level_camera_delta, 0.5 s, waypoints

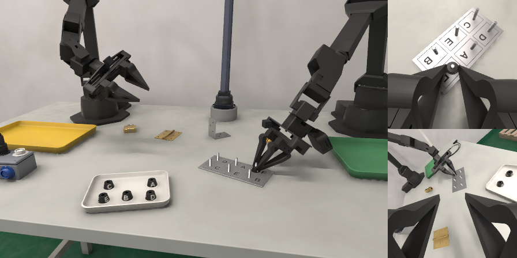R -129 135 632, 85 48 -20, -45 48 -75, 40. L 151 287 553, -55 83 -8, -13 1 99, 19. Camera 304, 0 34 94, 100 0 0

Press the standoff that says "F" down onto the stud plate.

L501503500501498500511
